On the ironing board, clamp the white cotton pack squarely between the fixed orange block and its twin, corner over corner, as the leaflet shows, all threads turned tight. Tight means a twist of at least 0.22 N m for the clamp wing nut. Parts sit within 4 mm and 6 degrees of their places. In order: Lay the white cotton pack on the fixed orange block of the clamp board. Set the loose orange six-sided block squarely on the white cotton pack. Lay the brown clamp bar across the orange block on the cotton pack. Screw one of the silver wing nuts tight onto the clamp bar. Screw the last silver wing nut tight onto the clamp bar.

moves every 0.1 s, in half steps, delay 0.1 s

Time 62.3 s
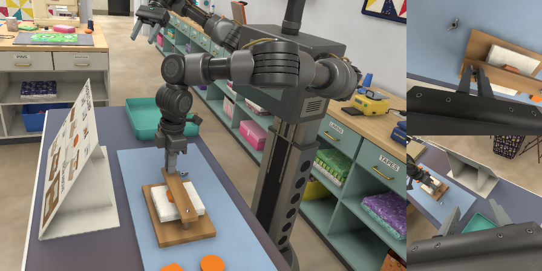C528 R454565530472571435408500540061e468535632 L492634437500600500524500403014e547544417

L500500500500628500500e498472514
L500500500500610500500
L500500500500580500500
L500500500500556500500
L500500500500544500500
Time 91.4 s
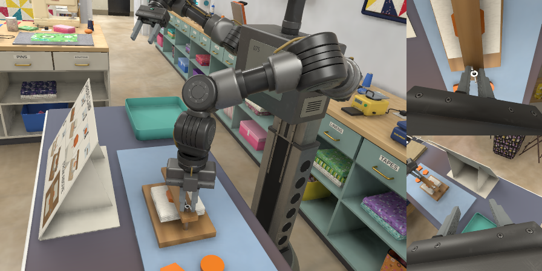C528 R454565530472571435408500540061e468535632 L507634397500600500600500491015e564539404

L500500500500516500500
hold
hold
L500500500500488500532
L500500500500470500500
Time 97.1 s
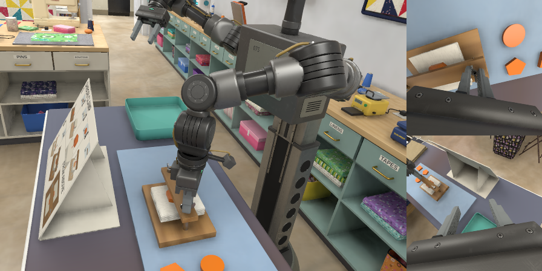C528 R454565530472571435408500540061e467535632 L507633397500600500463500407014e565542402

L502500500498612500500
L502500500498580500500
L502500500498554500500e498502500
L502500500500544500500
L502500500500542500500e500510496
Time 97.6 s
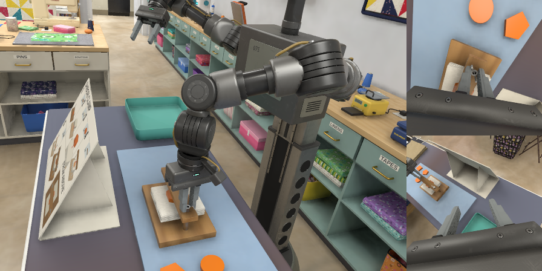C528 R454565530472571435408500540061e468535632 L507634397500600500411500454014e565542402

L502500500500542500500
L500500500500556500500
L500500500500586498500e498498502
L500500500500612498500
L500500500500624500500e500498500
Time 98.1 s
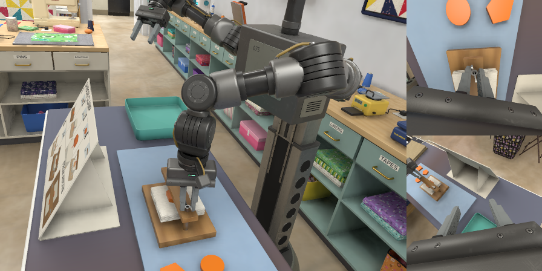C528 R454565530472571435408500540061e467535632 L507634397500600500401500512014e565542402

L500500500500626500500e504502498
L500500500500624500500
L500500500500626500500e502502498
L500500500500626500500
L500500500500628500500e504504496
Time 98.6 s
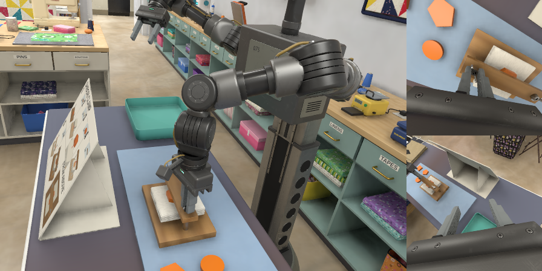C528 R454565530472571435408500540061e468535632 L507634397500600500454500589014e565542402

L500500500500626500500e500504498
L500500500500626500500e500504498
L500500500500628500500e498502500
L500500500500626500500
L500500500500626498500e496502502
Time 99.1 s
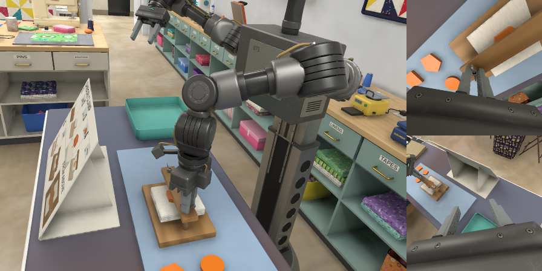C528 R454565530472571435408500540061e467535632 L507634397500600500567500574014e565542402

L500500500498626498500
L500500500500626500500
L500500500500606500500
L500500500500558500500
hold
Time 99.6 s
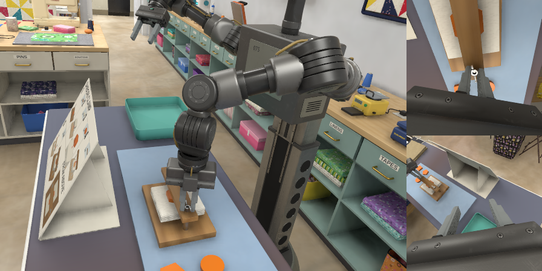C528 R454565530472571435408500540061e468535632 L507634397500600500600500491014e565540403

hold
L500500500500500500500
L500500500500500500533
L500500500500490500500
L500500500500474500500
L500500500500440500500
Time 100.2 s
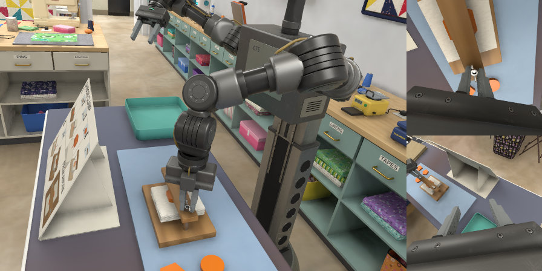C528 R454565530472571435408500540061e468535632 L507634397500600500599500487024e565540403

L502500500500404500500
L502500500500382500500
L500500500500378500500
L498500500500376502500
L500500500500376502500
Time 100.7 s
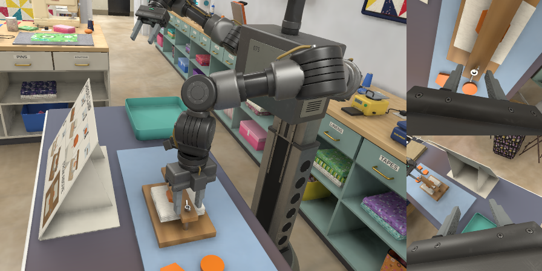C528 R454565530472571435408500540061e468535632 L507634397500600500574500567047e566545401

L502500500500376500500e502510496
L500500500500374500500e498500502
L500500502500376500500e496494504
L500500502500378500500
L500498500500376500500e500494502
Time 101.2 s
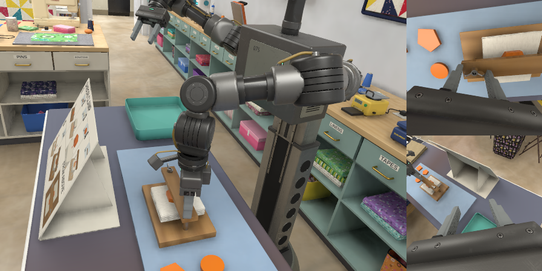C528 R454565530472571435408500540061e468535632 L507634397500600500487500599047e566547400

L500500498500376502500
L500500500500376502500e502496500
L502500500500376500500
L502498500500376500500e494496504
L500500500500376500500e496494504
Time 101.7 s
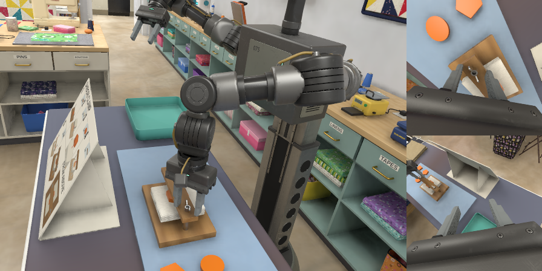C528 R454565530472571435408500540061e468535632 L507634397500600500407500537047e566547400

L500500502500376500500e500494502
L500500500500376500500e500500500
L500500500500376500500e500502500
L500500500500376500500e500502500
L500500500500376500500e504502498
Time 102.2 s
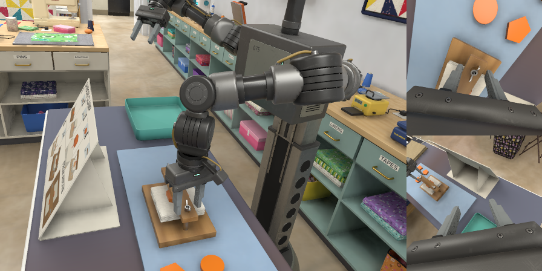C528 R454565530472571435408500540061e467535632 L507634397500600500423500436047e565546401

L500500500500376502500e502500498
L500500500500376502500e502500498
L502498500500376500500e500500500
L502498500500378500500e500500500
L500500500500376500500
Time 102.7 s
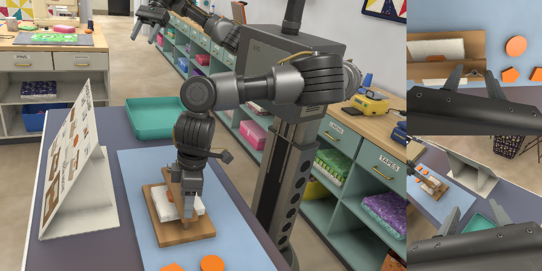C528 R454565530472571435408500540061e467535632 L507634397500600500519500402047e566547400

L500500500500376502500
L500502500500380502500e502518494
L500500500500418500500
hold
hold
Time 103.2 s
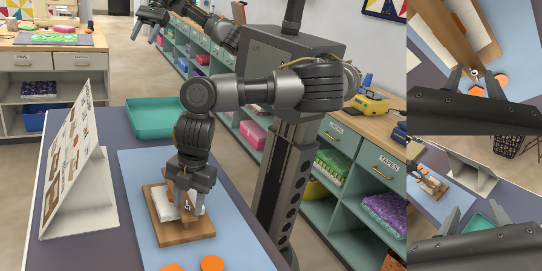C528 R454565530472571435408500540061e468535632 L507634397500600500592500461047e566550399

L500500502500500500500
hold
hold
L500500498500500500460
L500500500500500500460
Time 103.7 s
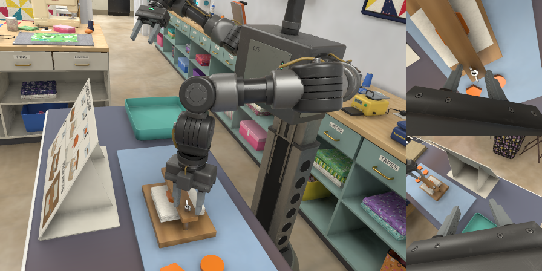C528 R454565530472571435408500540061e468535632 L507634397500600500593500464047e566550399

L500500500500500500460
hold
hold
hold
L500500500500500500460
hold
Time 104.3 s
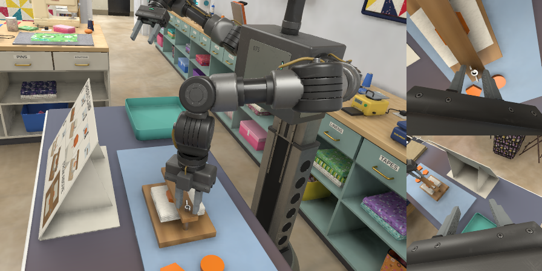C528 R454565530472571435408500540061e468535632 L507634397500600500593500464020e566550399

hold
hold
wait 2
L500500502500522500500e502488502
L500500502500568500500e502474506
L500500502500608500500
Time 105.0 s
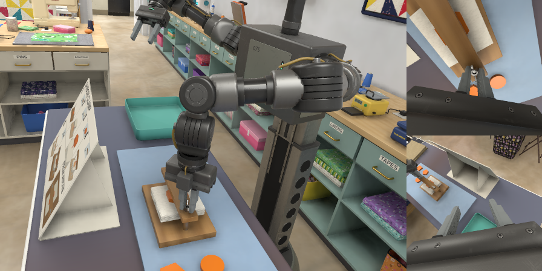C528 R454565530472571435408500540061e467535632 L507634397500600500589500455014e566547400

L500500502500624500500
L500500500500626498500
L500500500500626498500
L502500500500626498500
L500500500500626500500e498490504
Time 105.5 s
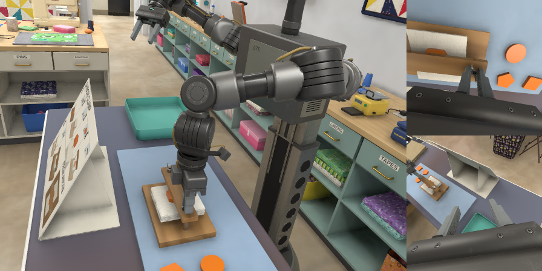C528 R454565530472571435408500540061e467535632 L507634397500600500515500401014e565544401

L500500500500612500500
L500500500500582500500
L500500500498554500500
L500500500498544500500
L500500500500542500500e502504498
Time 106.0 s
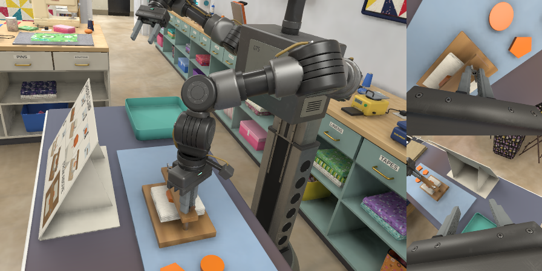C528 R454565530472571435408500540061e467535632 L507634397500600500435500424014e565541403

L500500500500542500500e502514494
L500500500500556500500
L500500500500586500500e498502500
L500500500500612500500
L500500500500624500500e500500500
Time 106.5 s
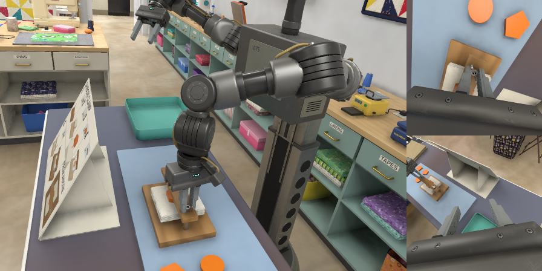C528 R454565530472571435408500540061e468535632 L507634397500600500405500470014e565542402

L500500500500626500500e498502500
L500500500500626500500e502502498
L500500500500626500500e502502498
L500500500498626500500
L500500500498626500500e500504498
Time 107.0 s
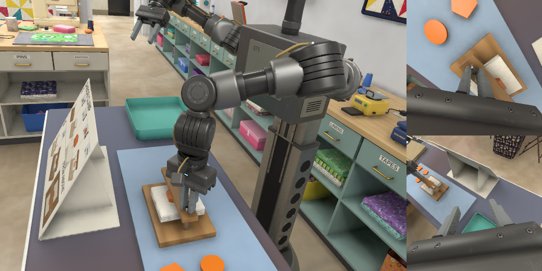C528 R454565530472571435408500540061e468535632 L507634397500600500422500562014e565542402

L500500500500626500500
L500500500500626498500e500504498
L500500500500628498500e502504498
L500500500500628500500
L498500500500626500500e502502498
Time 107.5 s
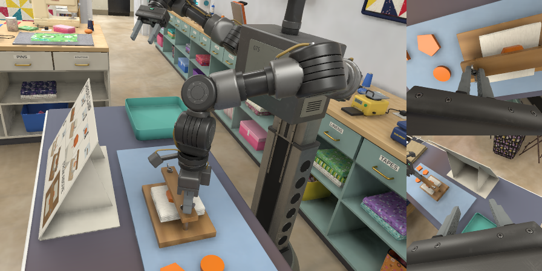C528 R454565530472571435408500540061e467535632 L507634397500600499530501595014e565542402

L498500500500626500500
L500500500500626498500e498504500
L500500500500626498500
L500500502500626498500
L500500502500604500500
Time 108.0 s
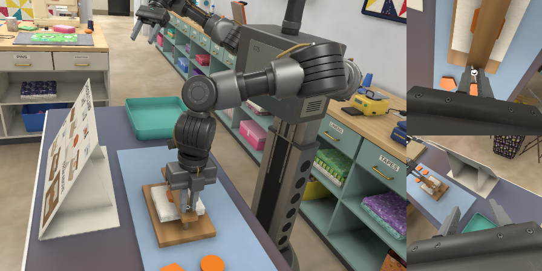C528 R454565530472571435408500540061e468535632 L507634397500600500596500528014e565542402

L500500502500558500500
hold
L500500502500504500500
hold
hold
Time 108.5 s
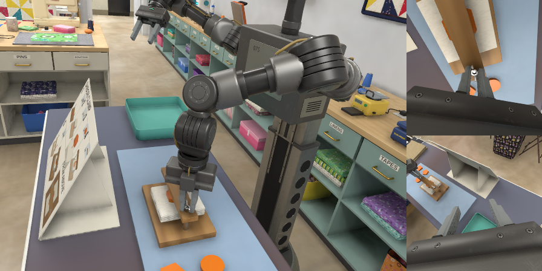C528 R454565530472571435408500540061e467535632 L507634397499600500598501481014e565540403

L500500500500488500533
L500500500500470500500
L500500500500436500500
L500500500502406500500
L502502500502388500500
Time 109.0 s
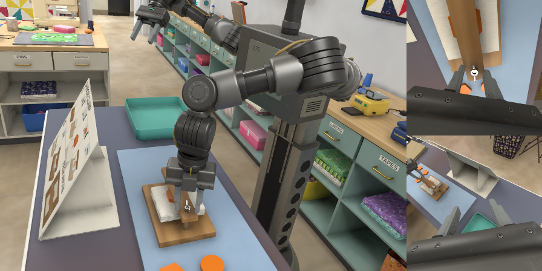C528 R454565530472571435408500540061e468535632 L507634397500600500600500501045e565541403

L502502498500382500500
L502500500500384500500
L500500500498382500500
L500500500500384500500e500508498
L500500500500384502500
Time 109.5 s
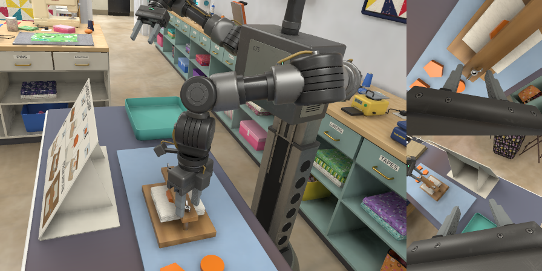C528 R454565530472571435408500540061e468535632 L507634397500600500553500585047e566547400

L500498500500384502500e500496500
L502500500500384500500
L500500500500384500500e496494504
L500502500500382500500
L498498502500384500500e498494504
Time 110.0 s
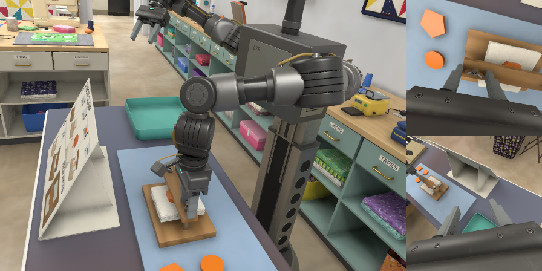C528 R454565530472571435408500540061e467535632 L507634397500600500448500586047e566547400

L500500500500390500500e500496502
L502500500500428500500
hold
hold
L500498500500500500500
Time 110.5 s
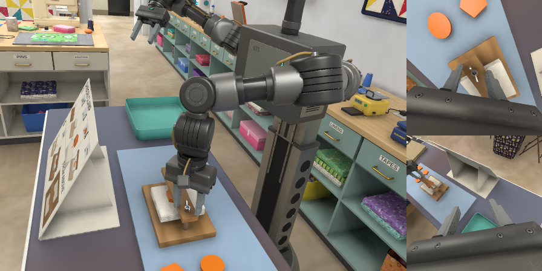C528 R454565530472571435408500540061e468535632 L507634397500600500408500539047e565547400

hold
hold
L500500500500500500460
L500500500500500500460
L500500500500500500460
L500500500500500500463
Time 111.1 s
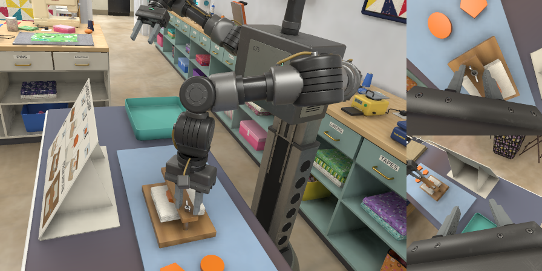C528 R454565530472571435408500540061e468535632 L507634397501600500408500539030e565547400

hold
hold
hold
hold
L500500500500520500500
L500500500500556500500
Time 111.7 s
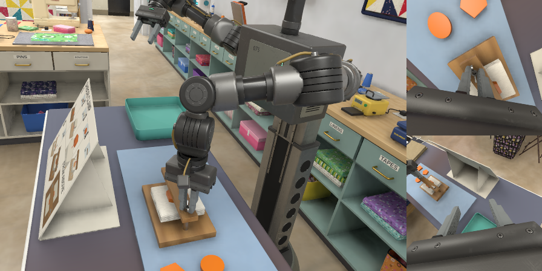C528 R454565530472571435408500540061e468535632 L507634397500600500410500543014e565547401

L500500500500586500500
L500500500500596500500
L500500500498598500500
L500500500498596500500
L502500500500588500500
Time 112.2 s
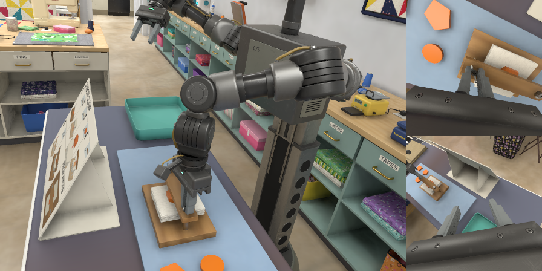C528 R454565530472571435408500540061e468535632 L507634397500600500467500594014e565543402

L502500500500570500500
L502500500500556498500
L500500500500550498500e500502500
L500500500500550500500e498512496
L500500500500550500500
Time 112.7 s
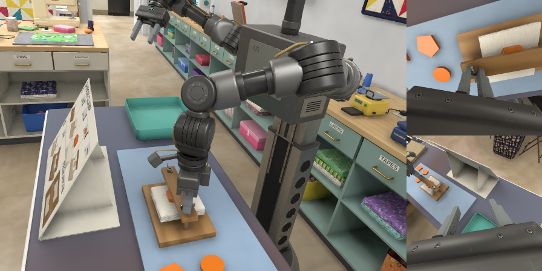C528 R454565530472571435408500540061e468535632 L507634397500600500514500599014e565542402

L500500500500550500500
L500500500500550500500
L500500500500550500500e502508496
L500500500500550500500
L500500500500550500500
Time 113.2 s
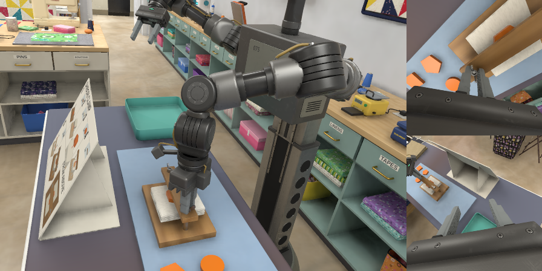C528 R454565530472571435408500540061e467535632 L507634397500600500555500584014e565542402

L500500500500550500500
L500500500500550500500e500500500
L500500500500550500500
L500500500500550500500e502504498
L500500500498550500500
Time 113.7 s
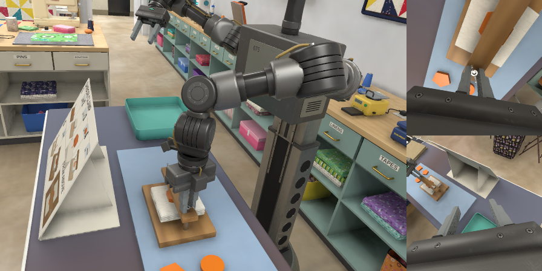C528 R454565530472571435408500540061e468535632 L507634397500600500587500549014e565542402

L500500500500556500500
L500500500500566500500
L500500500500572500500
L500500500500574500500
L500500500500558500500
